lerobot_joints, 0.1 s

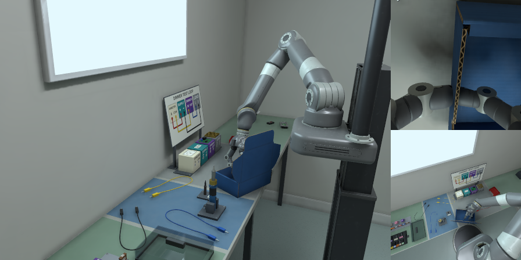R joints 67 57 40 130 -75 22 -127, 413 -106 842, 8 25 -96, -87 49 5, 0, tips 0 -13 157, 30 98 176, 0 7 159, -30 98 176. Torso joints 869. Base. Camera 135 1336 1506, 31 -90 -30, -94 -33 2
{"j1.pos": 66.6, "j2.pos": 56.8, "j3.pos": 39.6, "j4.pos": 129.9, "j5.pos": -75.0, "j6.pos": 22.3, "j7.pos": -127.2, "grip.pos": 0, "thumb_x.pos": 0.0, "thumb_y.pos": -13.0, "thumb_z.pos": 157.2, "index_x.pos": 30.3, "index_y.pos": 98.0, "index_z.pos": 175.6, "middle_x.pos": 0.0, "middle_y.pos": 6.6, "middle_z.pos": 159.4, "ring_x.pos": -30.3, "ring_y.pos": 98.0, "ring_z.pos": 175.6, "t1.pos": 869.0, "forward.pos": 0.0, "left.pos": 0.0, "turn_left.pos": 0.0}

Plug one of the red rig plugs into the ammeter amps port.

{"j1.pos": 66.5, "j2.pos": 59.1, "j3.pos": 42.4, "j4.pos": 128.5, "j5.pos": -75.1, "j6.pos": 27.7, "j7.pos": -137.5, "grip.pos": 0, "thumb_x.pos": 0.0, "thumb_y.pos": 7.7, "thumb_z.pos": 142.1, "index_x.pos": 30.3, "index_y.pos": 97.9, "index_z.pos": 175.6, "middle_x.pos": 0.0, "middle_y.pos": -26.4, "middle_z.pos": 131.9, "ring_x.pos": -30.3, "ring_y.pos": 97.9, "ring_z.pos": 175.6, "t1.pos": 869.0, "forward.pos": -0.2, "left.pos": 0.0, "turn_left.pos": 0.0}
